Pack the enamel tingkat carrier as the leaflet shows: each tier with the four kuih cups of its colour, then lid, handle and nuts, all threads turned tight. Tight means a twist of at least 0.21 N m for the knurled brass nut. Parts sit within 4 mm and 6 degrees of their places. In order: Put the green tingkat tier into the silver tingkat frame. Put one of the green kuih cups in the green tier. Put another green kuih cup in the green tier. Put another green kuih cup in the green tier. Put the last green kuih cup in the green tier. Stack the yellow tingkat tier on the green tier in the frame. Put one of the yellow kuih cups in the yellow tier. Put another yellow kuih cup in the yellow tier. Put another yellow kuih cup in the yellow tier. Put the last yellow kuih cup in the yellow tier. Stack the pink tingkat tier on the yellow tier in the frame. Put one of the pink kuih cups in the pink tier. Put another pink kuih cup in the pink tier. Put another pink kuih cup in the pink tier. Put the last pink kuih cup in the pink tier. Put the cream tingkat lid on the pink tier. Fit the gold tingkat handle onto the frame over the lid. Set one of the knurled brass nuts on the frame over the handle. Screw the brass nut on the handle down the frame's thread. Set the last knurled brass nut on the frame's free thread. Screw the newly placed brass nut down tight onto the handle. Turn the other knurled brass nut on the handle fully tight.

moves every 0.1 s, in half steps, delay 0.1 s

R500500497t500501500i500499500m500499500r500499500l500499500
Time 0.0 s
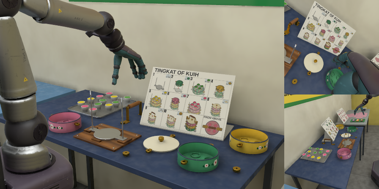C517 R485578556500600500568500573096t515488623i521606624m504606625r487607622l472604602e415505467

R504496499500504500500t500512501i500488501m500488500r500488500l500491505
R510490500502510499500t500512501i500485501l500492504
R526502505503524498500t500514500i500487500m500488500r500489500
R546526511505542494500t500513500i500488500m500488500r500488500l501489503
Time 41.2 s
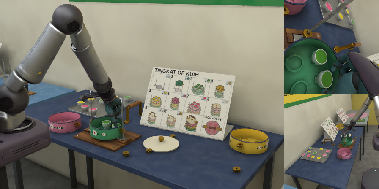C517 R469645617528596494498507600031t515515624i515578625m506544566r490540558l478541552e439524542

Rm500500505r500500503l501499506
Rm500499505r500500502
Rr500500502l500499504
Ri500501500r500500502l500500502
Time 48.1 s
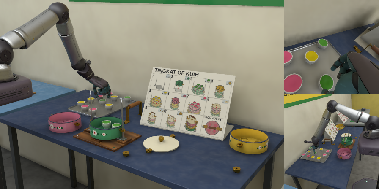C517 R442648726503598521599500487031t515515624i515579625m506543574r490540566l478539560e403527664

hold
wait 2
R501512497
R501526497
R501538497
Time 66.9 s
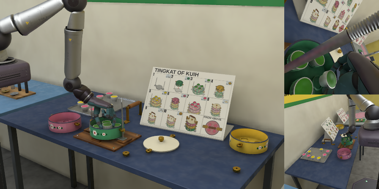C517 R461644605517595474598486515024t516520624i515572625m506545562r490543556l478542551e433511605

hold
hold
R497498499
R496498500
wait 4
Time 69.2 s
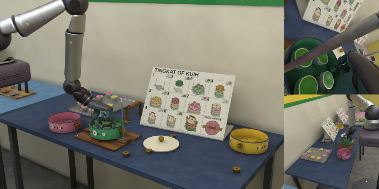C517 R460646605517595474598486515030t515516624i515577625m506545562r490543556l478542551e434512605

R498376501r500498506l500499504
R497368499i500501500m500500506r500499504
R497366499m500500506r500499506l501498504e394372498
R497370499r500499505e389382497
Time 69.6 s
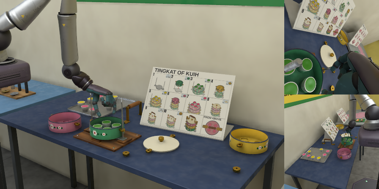C517 R460627605517595474598486515031t515515624i515578625m506544569r490541561l478541555e423493605

R497382499m500500503r500499503l501499503e388398500
R497406499r500500502e405424501
R497432499
R498460501l500500501
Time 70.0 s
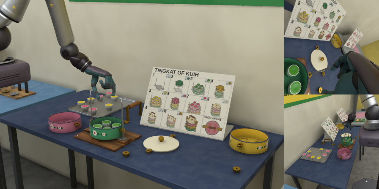C517 R460607605517595474598486515031t515515624i515579625m506544574r490540565l479539559e405476605

R500480500
hold
hold
hold
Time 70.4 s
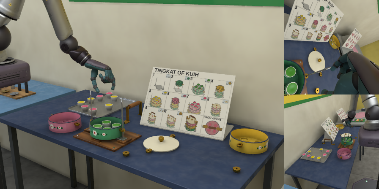C517 R460602606517595474598486515031t515515624i515579625m506544574r490540566l479539560e400472605

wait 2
Rt500499501i500502501m500500501
Rt500493501i501509501m499500511r500499505l501500501
Rt500484501i503517501m498511533r499501525l502497513
Rt500478499i505519500m498541546r496527550l499509537
Rt500481498i505516498m499554536r497558547l494542545
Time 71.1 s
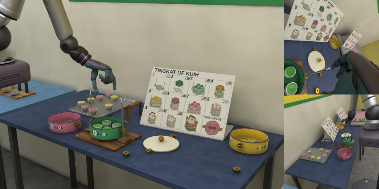C517 R460602605517595474598486515045t515507625i516589627m505544590r490538576l480537564e400472605

Ri503509498m500542515r499557525l491566525
Rm500522501r501538503l492552503
Rm500512499r501517498l499522494
Rl501507496
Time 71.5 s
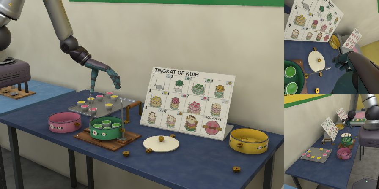C517 R460602605517595474598486515096t515488623i521605624m504599626r488599623l471598606e400472605

B500499500
B499495500
B499489500
B498482500
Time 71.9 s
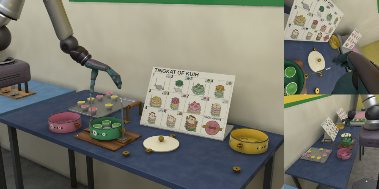C517 R460602605517595474598486515096t515488623i521605624m504606625r488607622l472602603e400472604

B498475500
B497468501
B497461501
B496455501
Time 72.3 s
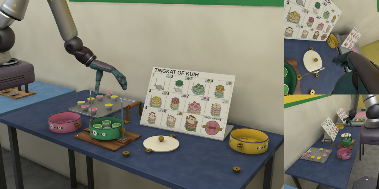C517 R468602599517595474598486515096t515488623i521605624m504606625r488607622l472603603e407472598

B496450500
B495445500
B495441501
B495436501
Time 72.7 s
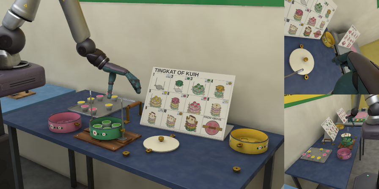C517 R483602585517595474598486515096t515488623i521605624m504606625r488607622l472603603e423472584

B494433501
B494430501
B494427501
B494425500
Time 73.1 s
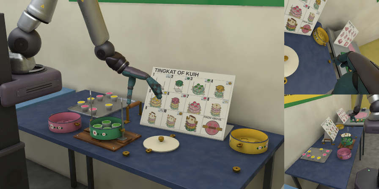C517 R504602567517595474598486515096t515488623i521605624m504606625r488607622l472603603e443472566

B493425500
B493425501
B493425501
B494426501
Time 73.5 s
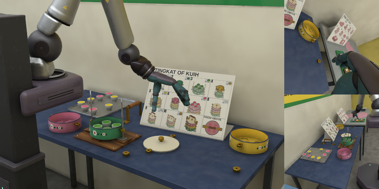C517 R527602546517595475598486515096t515488623i521605624m504606625r488607622l472603603e467472545

B494428501
B494430501
B494433501
B495437501
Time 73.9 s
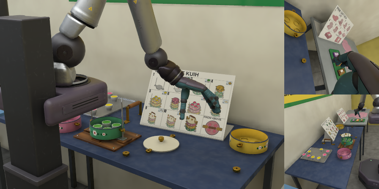C517 R550602526517595475598486516096t515488623i521605624m504606625r488607622l472603603e489472525

B495442501
B495446500
R496498500 B496451500
B497457500
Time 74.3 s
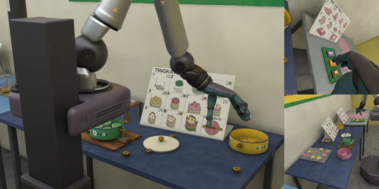C517 R569602509517595475598486516096t515488623i521605624m504606625r488607622l472603603e508472508

B497464501
B497470501
B498476500
B498483500
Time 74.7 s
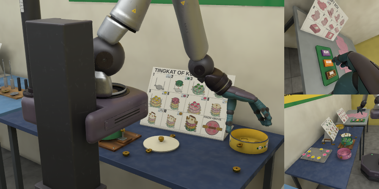C517 R581602499517595475598486516096t515488623i521605624m504606625r488607622l472603603e520472498

B499490500
hold
hold
hold
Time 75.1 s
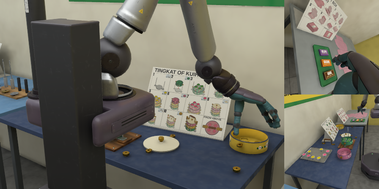C517 R584602495517595475598486516096t515488623i521605624m504606625r488607622l472603603e524472494

hold
hold
R501490509t500514501i500491501m500490500r500490500l500492504
R501486525502502499500t500517501i500488501m500488500r500488500l500490505
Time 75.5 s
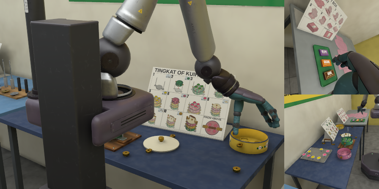C517 R584602496518595475598486516096t515488623i521605624m504606625r488607622l472603603e524472494

R505496560505506497500t500514500i500487500m500488500r500488500l500489505
R506516594509510495500t500512500i500489500m500488500r500488500l500489502
R512534627510514494500t500514500i500489500m500488500r500488500l500488501
R513546650512516493500t500514500i500488500m500488500r500488500l500489500
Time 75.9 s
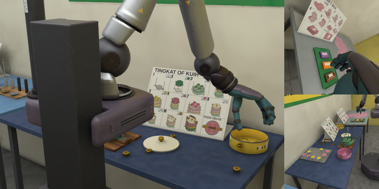C517 R585602503518595476598485513068t515507624i521589625m504591625r488591622l472588609e523472499

R513550661512518493500t500511500i500489500m500488500r500488500l500489500e542560600
R512552667514518492500t500509500i500488500m500488500r500488500l500490500
R512552667514518492500t500503500i500493500l500498500
R512552667514518492500t500502500m500499500r500494500l500498500
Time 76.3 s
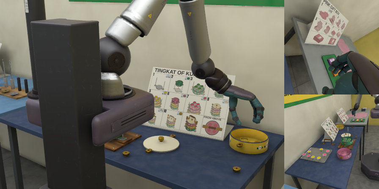C517 R588609529520596481598480503037t515522624i521574626m504574625r488575622l472573609e530481515

R512552667513518490500t500502500i500497500m500496500r500496500l500498500
R512552667513518490500t499500500i500498500m500499500
R512552667513518490500t500505499i500496499m500497499
R512552667513518490500t500502500i500498500m500499500
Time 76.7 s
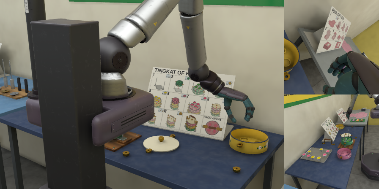C517 R590618556523596486597476491030t515524624i521569626m504570625r488568622l472570609e534494532

R511556662512518488500t500505499i500497499m500499500
R511562653512516488500t500500501i501500500
R509578627510514489500i500501500m500499500
R506590594508510493500
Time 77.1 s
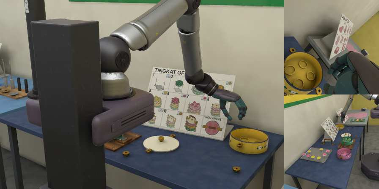C517 R593627583527596489594471479024t515528624i521566625m504569625r488568622l472570609e535512546

R504586555t500499500
R503570526
R502542508
hold
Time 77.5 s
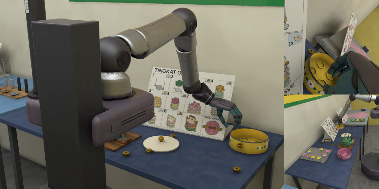C517 R594641596529595491592470474026t515526625i521567625m504568625r488568622l472570609e534530555

R499504498502500499500
hold
hold
R501498497
hold
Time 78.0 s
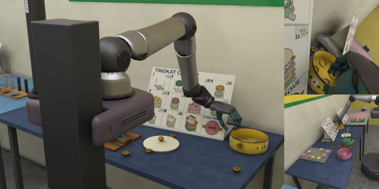C517 R594644597530595492592469474026t515526625i521567625m504568625r488568622l472570609e534532555

hold
R502500496
hold
hold
R501498497
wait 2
R499512498
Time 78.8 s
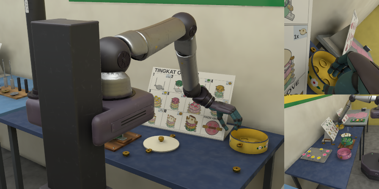C517 R594644596530595492592469474026t515526625i521567625m504568625r488568622l472570609e534533555

R499528498
R499546498
R499556498
R499556498
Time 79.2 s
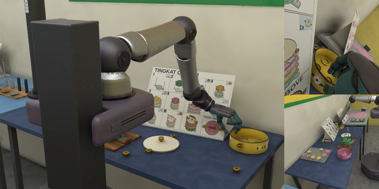C517 R594649596529595491592469474026t515526625i521567625m504568625r488568622l472570609e534536556

R499550498
R499532498
hold
hold
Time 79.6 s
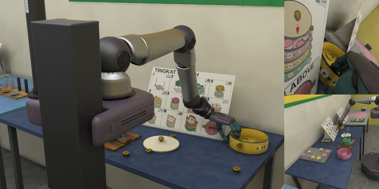C517 R594656596529595491592469474026t515526625i521567625m504568625r488568622l472570609e534544557

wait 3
R499500498
R497500499
hold
hold
R499498498
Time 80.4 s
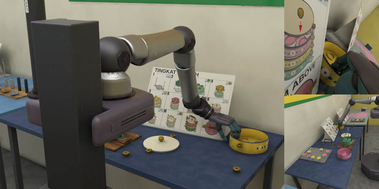C517 R594657597530595492592469474026t515526625i521567625m504568625r488568622l472570609e534544557

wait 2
Rt500506500i500496500m500496500r500495500l500495500
hold
Rt500505500i500496500m500495500r500495500l500494500
Rt500505500i500496500m500495500r500495500l500499500
Rt500505500i500496500m500495500r500495500
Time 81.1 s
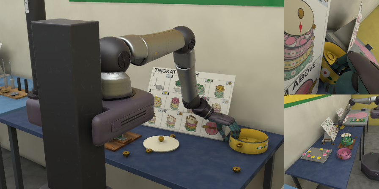C517 R594657597530595492592469474016t515532625i521563625m504564625r488563622l472565610e534544557

Rt500505500i500496500m500495500r500495500
Rt500505500i500496500m500495500r500495500
Ri500496500m500495500r500495500
Rt500500499i500495500m500495500r500495500
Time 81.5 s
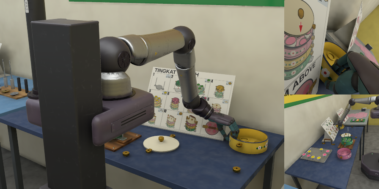C517 R594657597530595492592469474006t515537625i521558625m504557625r488557622l472566610e534544557

Ri500495500m500495500r500500499
Rt500502499i500498500m500499500r500498499l500499500
Rt501511497i500498499m500500499
Rt502519494i500495497m500498498l500498500
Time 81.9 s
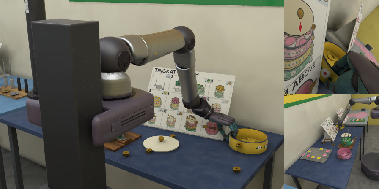C517 R594657597530595492592469474002t515536624i521554626m504552626r488555622l472565609e534544557

Rt502522492i499491496m500496498r500497499
R501490497m500495497r500496498l500498499
R501476497t501518493i499489495l500498499
R499454498
